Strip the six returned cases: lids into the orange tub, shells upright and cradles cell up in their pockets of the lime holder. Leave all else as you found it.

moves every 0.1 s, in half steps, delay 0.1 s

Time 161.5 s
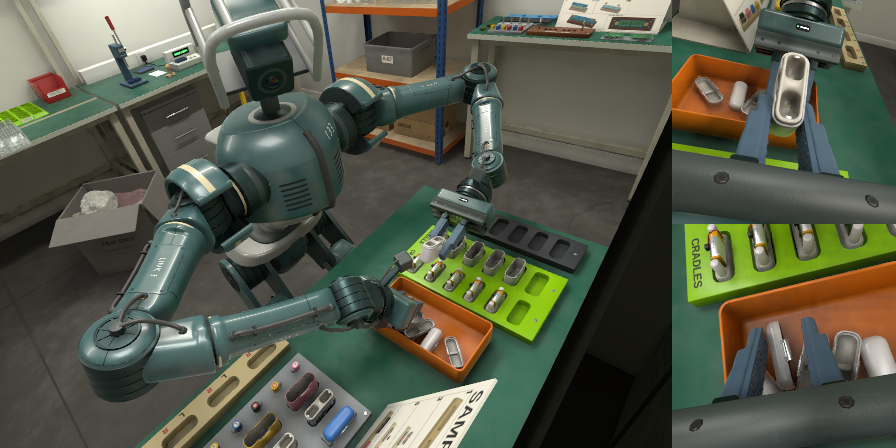C540 R514657369548572551573500432030e421597313 L526635379436531430427500568021e574602489

R500500500
hold
hold
hold
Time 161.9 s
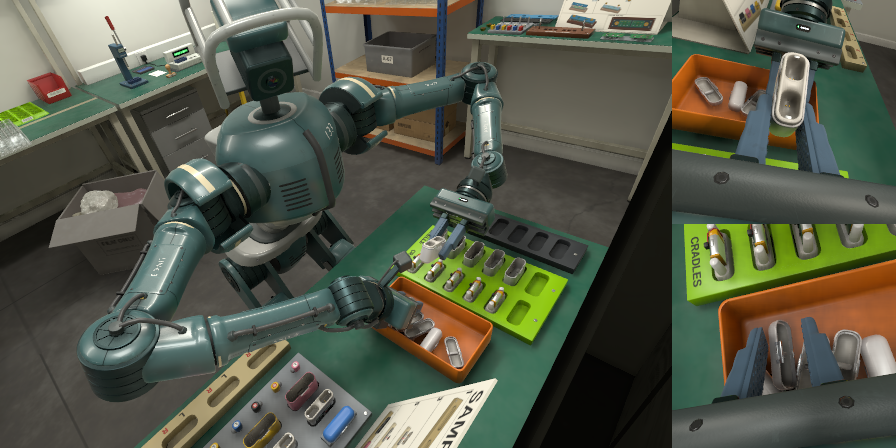C540 R513657369548572551573500432030e420597313 L526635379436531430427500568021e574602489

R498456498505500495500
R497410494512500490500
R494376491518500485500
R497372494521498482500
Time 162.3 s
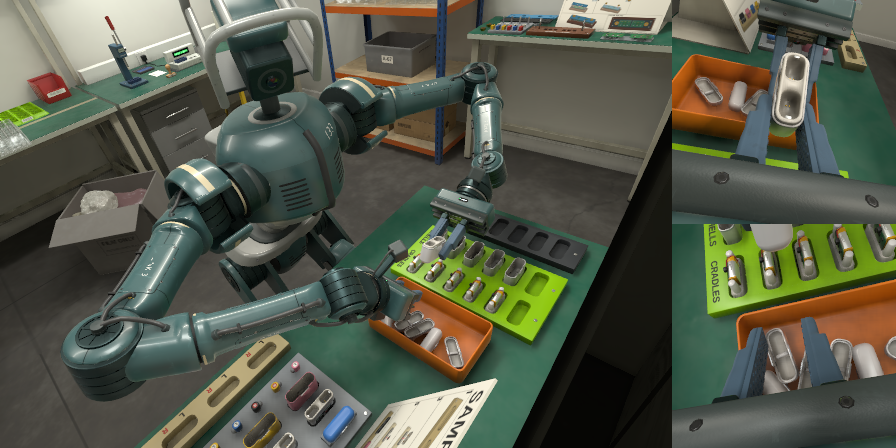C540 R513646369551566554573500431030e416596313 L526635379436531430427500568021e574602489

R511382504524498475500
R529406517530498472500
R541438525530498472500
R543466527526498477500
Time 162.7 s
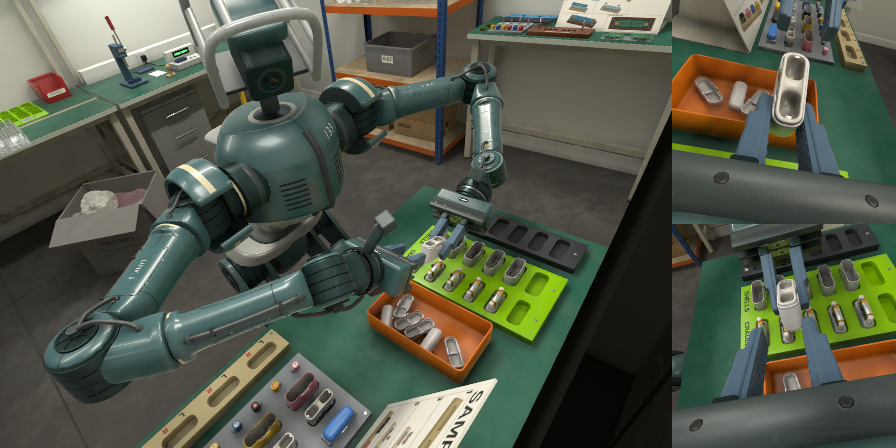C540 R517623370560546565573500432030e410598313 L526635379436531430426500568021e574602489

R528488517516500485500e520522498
R511498506e506508499
Re500500500
R500500500
